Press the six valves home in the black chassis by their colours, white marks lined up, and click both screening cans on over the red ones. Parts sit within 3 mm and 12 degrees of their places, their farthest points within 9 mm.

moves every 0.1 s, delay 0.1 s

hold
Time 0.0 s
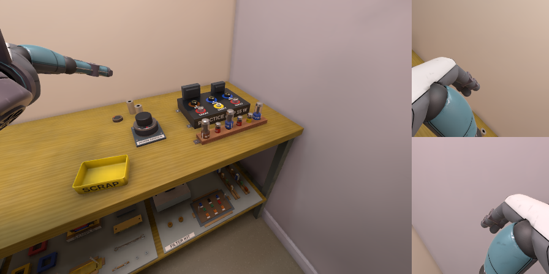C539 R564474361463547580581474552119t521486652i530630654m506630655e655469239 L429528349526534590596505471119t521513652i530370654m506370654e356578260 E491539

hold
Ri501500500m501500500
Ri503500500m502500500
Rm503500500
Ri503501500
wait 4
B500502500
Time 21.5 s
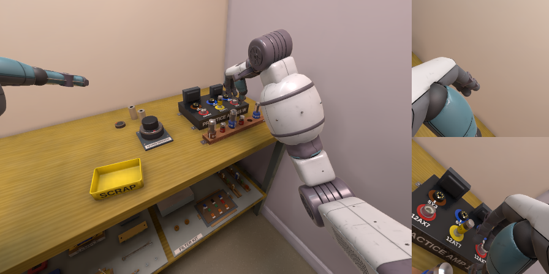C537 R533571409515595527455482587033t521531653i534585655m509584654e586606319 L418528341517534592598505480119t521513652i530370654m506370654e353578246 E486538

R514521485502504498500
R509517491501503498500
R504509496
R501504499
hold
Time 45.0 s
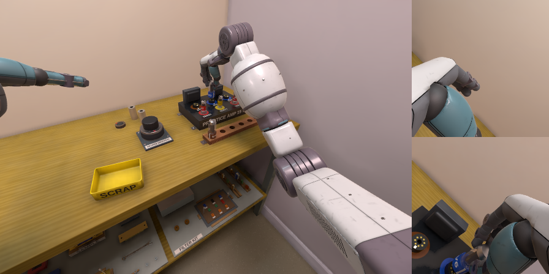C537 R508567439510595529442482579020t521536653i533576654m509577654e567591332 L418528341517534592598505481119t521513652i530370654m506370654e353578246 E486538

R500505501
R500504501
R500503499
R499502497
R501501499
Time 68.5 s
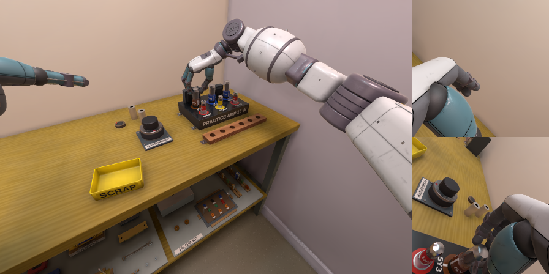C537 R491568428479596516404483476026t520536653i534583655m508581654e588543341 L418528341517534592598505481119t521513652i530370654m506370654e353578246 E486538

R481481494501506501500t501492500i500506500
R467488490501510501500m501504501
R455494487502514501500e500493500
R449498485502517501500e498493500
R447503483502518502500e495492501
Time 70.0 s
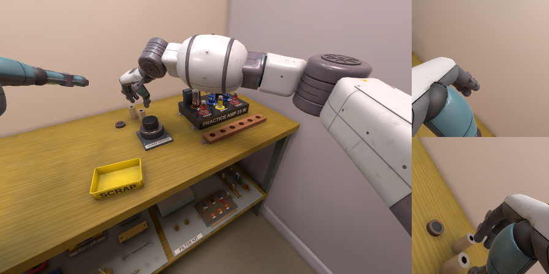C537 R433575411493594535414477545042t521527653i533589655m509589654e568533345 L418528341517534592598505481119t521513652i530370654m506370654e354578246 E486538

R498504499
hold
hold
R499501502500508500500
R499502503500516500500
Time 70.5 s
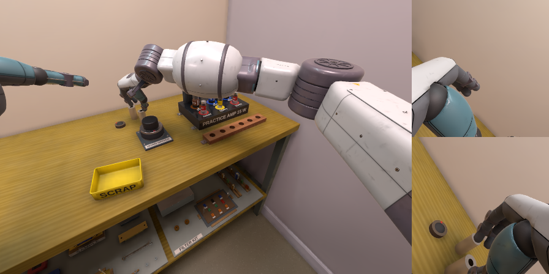C537 R431578411495593535417477551042t521527653i533589655m509589654e565535345 L418528341517534592598505481119t521513652i530370654m506370654e353578246 E486538

R497502502500520500500e481496501
R498501502501520499500
R498501502501520499500
R499502502500521500500
R498503502500521500500
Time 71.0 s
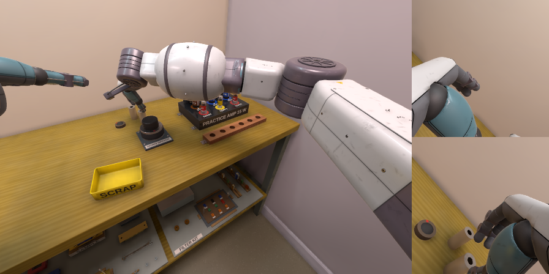C537 R431579412508594535440477577042t521527653i533589655m509589654e555534345 L418528341517534592598505481119t521513652i530370654m506370654e353578246 E486538

R497502502501520499500e473496498
R498502502501520499500
R498502502500520499500
R499504502500520499500
R498505502500519499500e470499495
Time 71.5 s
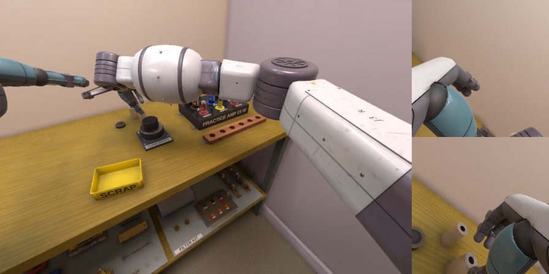C537 R431580413519594530468477592042t521527653i533589655m509589654e543534344 L418528341517534592598505481119t521513652i530370654m506370654e353578246 E486538

R499510501501513499500e478501497
R499516500t500502500i500498500m500498500e491506498
R500520500500501500500t500506500i500495500m500495500e497510500
R501517501m500495500
R501512500i500495500m500495500
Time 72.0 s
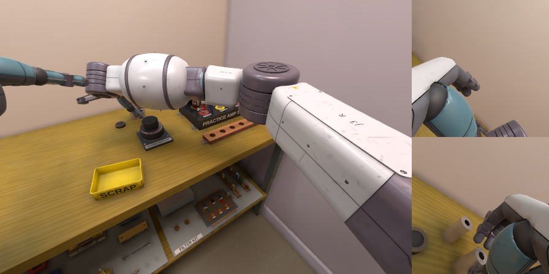C537 R431587413523593527482477595035t521530653i533586655m509586654e535536343 L418528341517534592598505481119t521513652i530370654m506370654e353578246 E486538

Rt500503500i500495500m500495500
Rt500503500i500495500m500495500
Rt500503500i500495500m500495500
Rt500499500i500495500m500499500
Ri500495500m500501500
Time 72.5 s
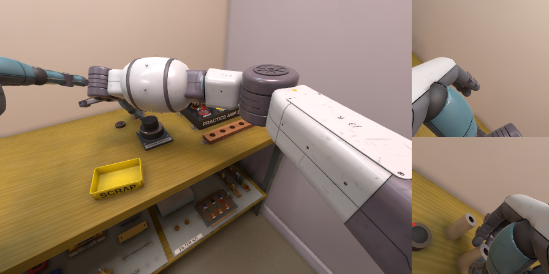C537 R431589413523593527482477595025t521533653i533579655m509580655e535538343 L418528341517534592598505481119t521513652i530370654m506370654e354578246 E486538

Rt500501500i500499500m500499500
Rt501514497i499496498m500493497
Rt502524494i499491497m499488496
Rt502520494i499492497m499490496
R500499500t502522493i499490497m499489496
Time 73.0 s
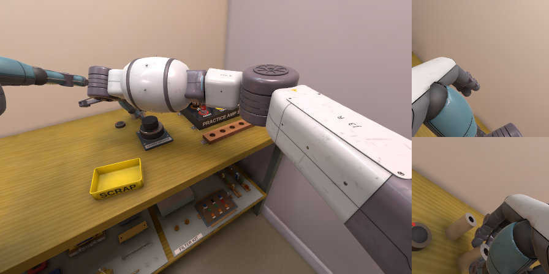C537 R431589413523593527482477595021t521535653i534577654m509578654e535538343 L418528341517534592598505481119t521513652i530370654m506370654e354578246 E486538

R500491500t502522493
R501480500500501500500t502523493i498489496
R504467501500503500500e501482499
R510458502500505500500t502524492m500488495e503475499
R520453505500507500500t502526492i498488496
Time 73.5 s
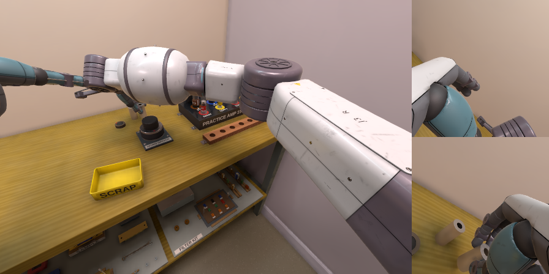C537 R433577414524593527485476596021t522536653i533576654m509578654e536531343 L418528341517534592598505481119t521513652i530370654m506370654e354578246 E486538

R530456507499507500500t502526491m499488495
R539461510499508501500t503528490i498487495m499487494
R544466512499508501500t503531489i498486495m499486494e528482502
R548473512499508501500t503530489e530484502
R550476513499509500500e533487500
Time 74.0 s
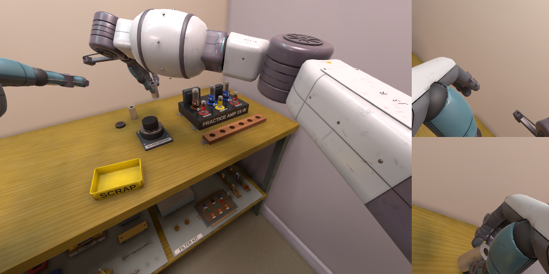C537 R450559418526594522498477597020t522536653i534576654m509578654e545523344 L418528341517534592598505480119t521513652i530370654m506370654e353578245 E486538

R552481513499509500500e532491500
R553484513499509500500e533493499
R554488513499509501500e533495499
R555490514499509501500e533496498
R556493514499509500500e533499497
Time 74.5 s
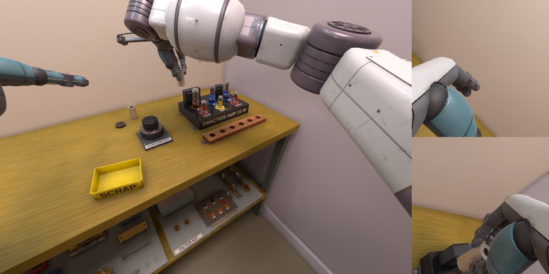C537 R481549425527595516515479597020t522536653i534576654m509578654e567518343 L418528341517534592598504480119t521513652i530370654m506370654e353578246 E486538

R555493514499509500500e534498495
R555497513499508500500e533501495
R555499513499508500500e531502495
R555500514499508500500e530502494
R555505513499508501500e531504493
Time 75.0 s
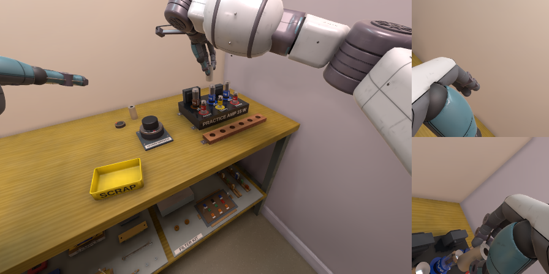C537 R510548432529595510530481594020t522536653i534576654m509578654e584519341 L418528341517534592598505480119t521513652i530370654m506370654e353578246 E486538

R554508513500508501500e530506493
R551512512500507500500e526508494
R539519510499506500500e521509494
R526521507500505500500
R513520503
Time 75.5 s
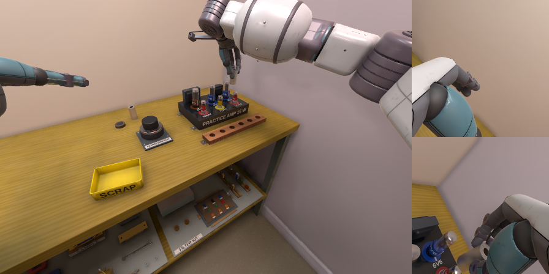C537 R533555437528596506541482589020t522536653i534576654m509578654e596523338 L418528341517534592598505481119t521513652i530370654m506370654e353578246 E486538

R504518501
R500510500
R499504500
hold
hold
R502505501498500500500
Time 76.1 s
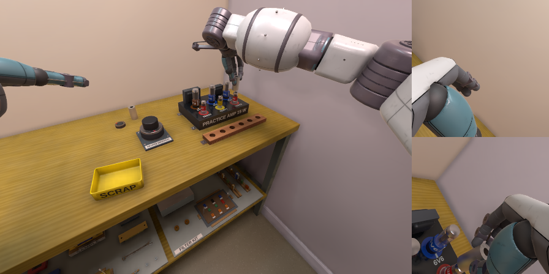C537 R534560437529596506541482589020t522536653i534576654m509578654e597526338 L418528341517534592598505481119t521513652i530370654m506370654e353578246 E486538

R504510501496501500500
R503515501
R501516501
R500518500
R500518500e503505499
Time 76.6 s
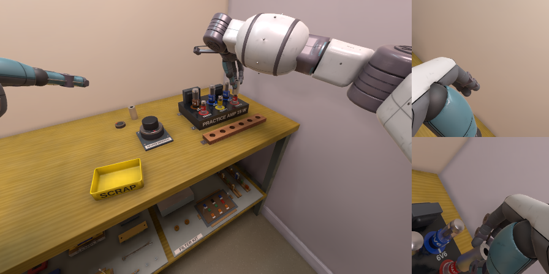C537 R535566438529596503542485589020t522536653i534576654m509578654e596528338 L418528341517534592598505481119t521513652i530370654m506370654e353578246 E486538

R500518500
R500516500
R500514500t502530489
R500512500t501523493i498489497m499490497
R500508500t500508498i499496499m500496499
